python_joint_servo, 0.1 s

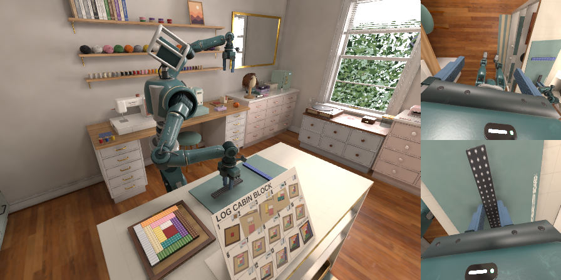R joints -48 40 48 118 -122 95 -28, 179 -516 918, 0 1 -100, 27 -96 -1, 29. L joints 141 6 -132 48 -33 104 -151, 513 117 1385, 0 0 -100, 0 -100 0, 110. Torso joints 499. Base. Camera -212 -1173 1555, 37 81 -45, 91 -41 0
right.servo_j([-0.832, 0.692, 0.844, 2.057, -2.131, 1.665, -0.484])
right.gripper.move(0.029)
left.servo_j([2.454, 0.108, -2.312, 0.837, -0.570, 1.814, -2.632])
left.gripper.move(0.110)
torso.move(0.499)
base.move(0.000, 0.000, 0.000)

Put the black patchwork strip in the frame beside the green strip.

right.servo_j([-0.927, 0.583, 1.011, 1.994, -2.113, 1.646, -0.696])
right.gripper.move(0.023)
left.servo_j([2.454, 0.105, -2.312, 0.829, -0.570, 1.820, -2.635])
torso.move(0.497)
